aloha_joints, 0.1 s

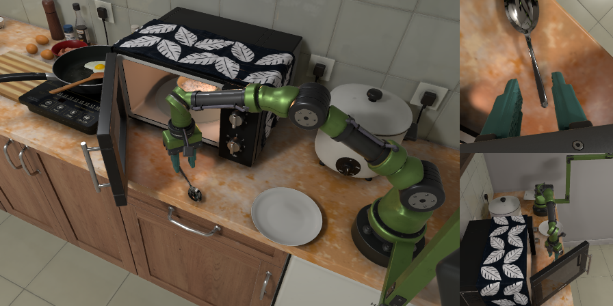R joints -15 57 -10 55 -15 82 17, 563 103 59, 0 0 -100, 56 83 0, 36. Camera 149 651 768, 32 -65 -69, -87 -49 6
[-0.263, 0.992, -0.176, 0.957, -0.254, 1.428, 0.298, 0.38]

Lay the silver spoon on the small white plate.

[-0.262, 0.990, -0.174, 0.967, -0.247, 1.414, 0.303, 0.38]
